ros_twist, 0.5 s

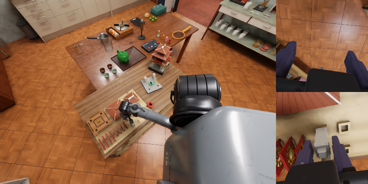R 307 -320 885, 0 0 -100, -64 -77 0, 38. L 320 480 1028, 0 0 -100, 0 -100 0, 94. Base. Head -80 60. Camera 172 -65 1772, 9 -49 -87, -98 -18 0

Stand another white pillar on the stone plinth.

right_twist: {linear: {x: -0.001, y: -0.001, z: -0.002}, angular: {x: 0.00, y: 0.00, z: 0.00}}
right_gripper: {position: 0.000}
left_twist: {linear: {x: 0.000, y: 0.000, z: 0.000}, angular: {x: 0.00, y: 0.00, z: 0.00}}
left_gripper: {position: 0.094}
cmd_vel: {linear: {x: 0.000, y: 0.000}, angular: {z: 0.000}}
head: {pan: 0.00, tilt: 0.00}
